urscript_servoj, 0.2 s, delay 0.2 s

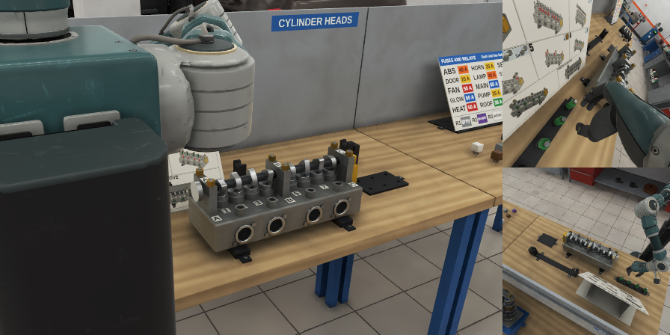R joints 93 27 -123 83 -108 87 -37, 585 -199 145, 1 1 -100, 13 -99 -1, 33, tips 15 23 124, 24 71 126, 6 71 126, -10 40 66, -21 39 59. Torso joints 848. Base. Camera -388 34 640, 79 -45 -42, -49 -87 3
servoj([1.6252, 0.4776, -2.1458, 1.4546, -1.8816, 1.5170, -0.6395])
rq_move(166)
set_thumb([0.015, 0.023, 0.124])
set_index([0.024, 0.071, 0.126])
set_middle([0.006, 0.071, 0.126])
set_ring([-0.010, 0.040, 0.066])
set_little([-0.021, 0.039, 0.059])
set_torso([0.848])
set_base([0.000, 0.000, 0.0000])

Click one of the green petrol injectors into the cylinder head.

servoj([1.5836, 0.6119, -2.1788, 1.4967, -2.1207, 1.3038, -0.8934])
set_little([-0.021, 0.039, 0.060])
set_torso([0.850])
set_base([0.000, 0.000, 0.0001])
